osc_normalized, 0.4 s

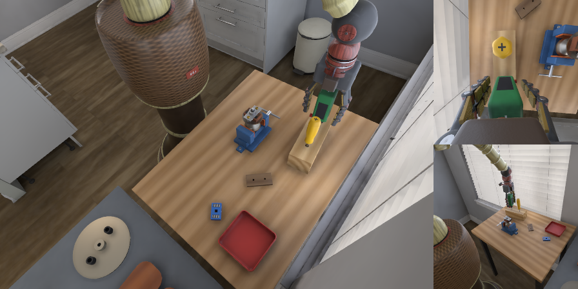R 672 106 141, -1 0 -100, -98 -21 1, 76. Camera 840 -403 737, -46 31 -83, 71 70 -13

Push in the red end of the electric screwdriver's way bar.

[0.024, 0.006, -0.083, 0.002, -0.007, 0.000, 0.15]
